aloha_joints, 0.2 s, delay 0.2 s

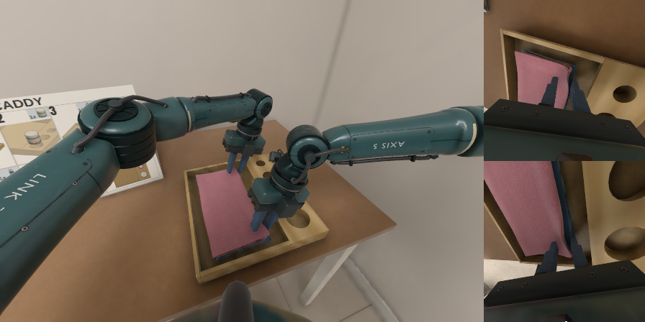R joints 106 38 -106 122 -74 62 -119, 344 -53 46, -9 30 -95, 28 -91 -31, 26. L joints 98 -7 -107 46 102 -100 69, 535 9 50, -9 29 -95, 29 -91 -31, 26. Torso joints 243. Base. Camera 116 -2 404, 79 -2 -61, -2 -100 0
[1.718, -0.130, -1.861, 0.808, 1.777, -1.744, 1.203, 0.23, 1.845, 0.659, -1.853, 2.123, -1.292, 1.078, -2.075, 0.23, 0.243, 0.000, 0.000, 0.000]

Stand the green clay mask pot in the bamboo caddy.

[1.743, -0.106, -1.826, 0.832, 1.789, -1.741, 1.207, 0.24, 1.891, 0.645, -1.834, 2.118, -1.263, 1.137, -2.059, 0.24, 0.243, 0.000, 0.000, 0.000]
